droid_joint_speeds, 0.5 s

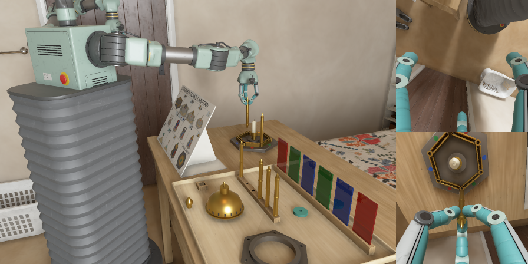R joints 78 40 -72 47 -140 111 50, 615 -438 964, -1 -1 -100, -15 99 0, 6, tips 0 -11 146, 10 4 146, -10 6 146. L joints 117 43 -91 114 -106 121 -136, 410 190 1203, 0 0 -100, -98 -22 0, 142, tips 0 82 147, 71 -41 147, -71 -41 147. Torso joints 436. Base. Camera -714 -1067 1371, 77 53 -35, 56 -83 -4

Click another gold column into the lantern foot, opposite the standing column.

[-0.01, -0.01, 0.00, -0.02, 0.00, -0.01, 0.00, 0.92, 0.000, 0.000, 0.000, -0.002, 0.004, 0.000, -0.002, -0.003, 0.000, 0.00, 0.00, 0.00, 0.00, 0.00, 0.00, 0.00, 0.00, 0.000, 0.000, 0.000, 0.000, 0.000, 0.000, 0.000, 0.000, 0.000, 0.000, 0.000, 0.000, 0.000]
